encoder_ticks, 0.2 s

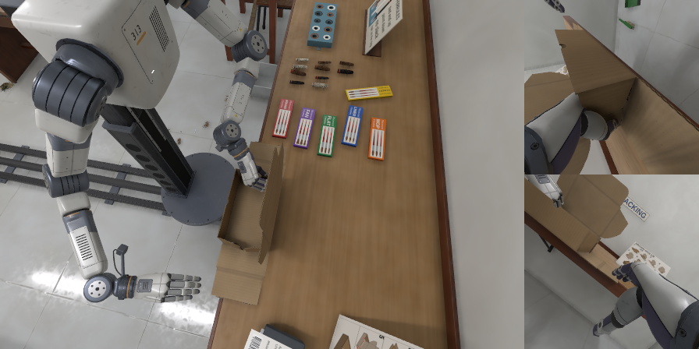R joints -35 12 51 85 115 -64 -101, 249 -508 802, 57 13 -81, 79 17 59, 96, tips 15 -12 123, 21 106 124, 4 106 125, -13 107 122, -28 104 103. L joints 42 8 -97 95 -10 -60 0, 440 -134 827, 78 15 -60, -4 98 19, 0, tips 16 -43 122, 21 -56 125, 4 -55 125, -12 -52 121, -27 -53 109. Torso joints 783. Base. Camera 518 -500 1676, -11 41 -90, 98 20 -3
1651,2189,2632,3014,3352,1325,902,96,15,-12,123,21,106,124,4,106,125,-13,107,122,-28,104,103,2529,2139,944,3125,1932,1367,2052,0,16,-43,122,21,-56,125,4,-55,125,-12,-52,121,-27,-53,109,783,0,0,2048

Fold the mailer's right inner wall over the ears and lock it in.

1689,2195,2627,2941,3362,1301,854,96,15,-12,123,21,106,124,4,106,125,-13,107,122,-28,105,102,2528,2138,942,3118,1933,1371,2052,0,19,-69,109,19,-35,114,4,-54,123,-12,-52,120,-27,-53,109,783,0,0,2048
